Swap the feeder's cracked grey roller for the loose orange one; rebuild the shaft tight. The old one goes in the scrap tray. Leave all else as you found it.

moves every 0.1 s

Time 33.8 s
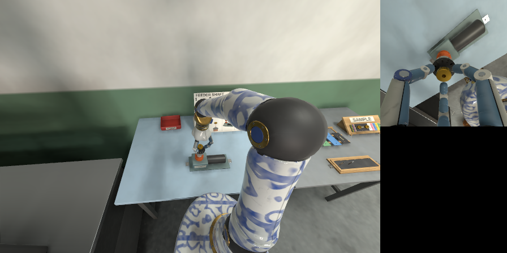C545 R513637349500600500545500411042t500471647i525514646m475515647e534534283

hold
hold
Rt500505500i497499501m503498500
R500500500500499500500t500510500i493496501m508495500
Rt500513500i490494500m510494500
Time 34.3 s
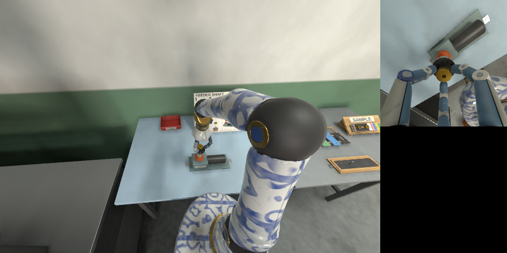C545 R513638349500600500546500411032t500477647i522512647m479512647e534534283

R500500500500499500500t500506500i490494500m510494500
R501500500500497500500t500502499i498499499m501499499
R501500500500492500500t500510494i488493493m511493493
R500501500500475500500t500520490i478487486m522488486
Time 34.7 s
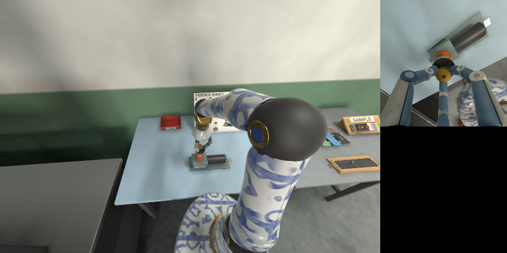C545 R513638349500600500554500416027t500479647i518511647m481510646e534534283

R500500500500457500500t500525486i472483480m529484480
R500499500500448500500t500524487m529485481
R500499500500446500500
R500499499500446500500i474482482
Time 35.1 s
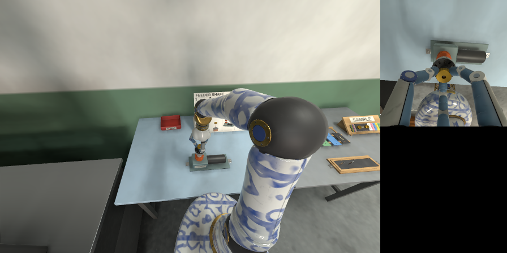C545 R513638349500600500597500474025t500481646i517512646m481510646e535534283

R501499499500445500500
R501499500500445500500
R501499500500446500500
R501499500501446500500
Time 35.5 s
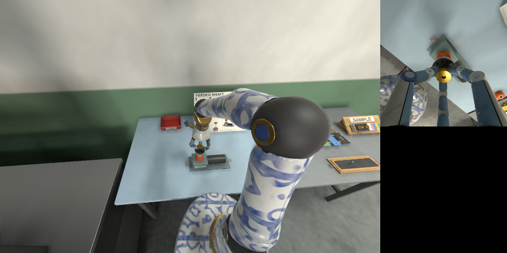C545 R513638349500600500586500550025t500480646i517511646m481509646e536534284

R501499500501445501500
R501499500500445500500
R500499501500445500500i475481482m529487482
R500499501500446500500
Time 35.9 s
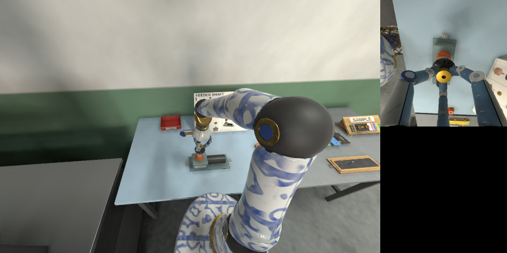C545 R513638349500600500525500597025t500480646i517511646m481510646e538534284

R501499501501446500500e508500502
R500499501501445500500
R500499501500445500500
R500499501500446500500
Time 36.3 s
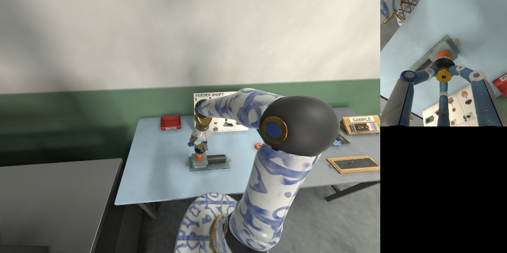C545 R513638349500600500457500590025t500480646i518510646m482510646e540534285

R500499501500446500500
R500499500501445500500
R499499500501445500500
R499498500500445500500
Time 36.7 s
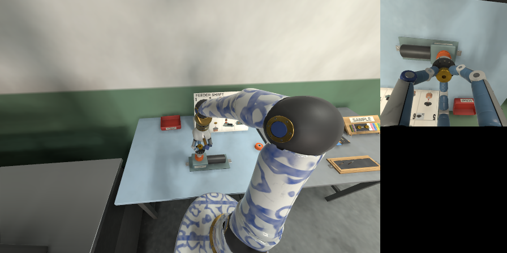C545 R513638349500600500403500524025t500480646i518510646m482511646e542535285

R499498500500446500500
R499498500500446500500
R500498500501446500500e512503503
R500498500500445501500
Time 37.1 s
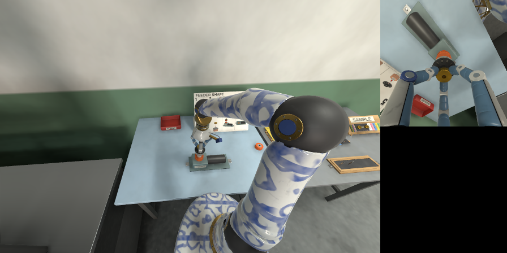C545 R513638349501600500410500457025t500480646i518510646m482511646e546536287

R500497500500445501500
R500497499501446500500i473483482m527484482
R500497499501446500500
R500497499500446500500
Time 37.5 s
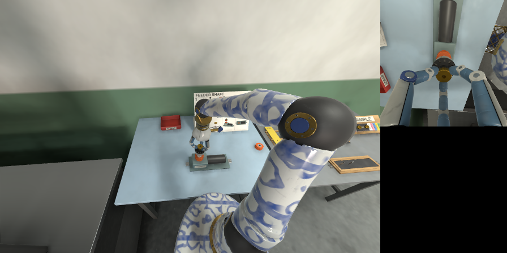C545 R513638349500600500476500403025t500480646i518510646m482510646e552537289

R500497499500445500500
R500497499500445500500
R500497499500449501500e531516514
R500497499500468501500e527514512
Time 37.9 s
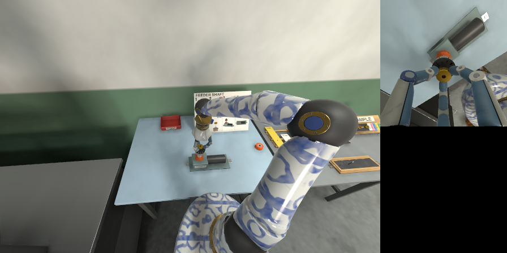C545 R513638349500600500548500412025t500480646i518511646m482510646e561542293

hold
R500497499500498500500i475482482m529486481
R500497499500500500500
Rt500518491i480485487m523489487
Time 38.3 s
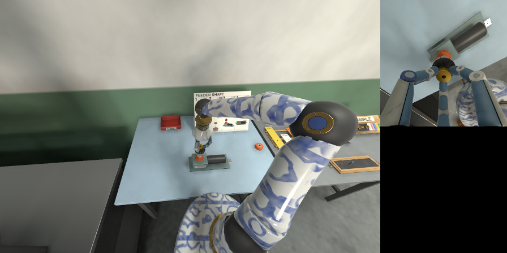C545 R513638349500600500552500415025t500480646i518510646m482510646e565544295

Rt500506498i493495497m508496497e503502500
R500498499500501500500t500499500i500501500m499500500
Rt500499500i500501500m499500500e507504503
R500499499500502500500t500499499i501501499m499501499
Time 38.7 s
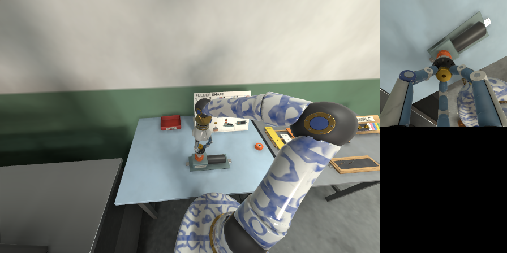C545 R513637349500600500551500414030t500478647i520512647m480510647e566545296

R501501500500503500500t500499499i501501499m498501499e504503503
R500501500500508500500t500495499i504503499m495503499
R500500500500524500500t500493500i506503500m494504500
R500500500500542500500i505502500m496503500
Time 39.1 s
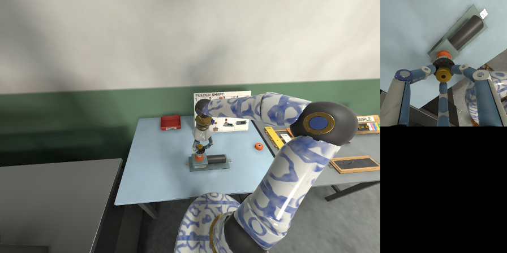C545 R513638349500600500528500404040t500472646i524514646m475513646e565544295

R500500499499552500500m498502501e473484486
R500499500499554500500t500499500
R500499501500554500500
R500499501500554500500t500501500
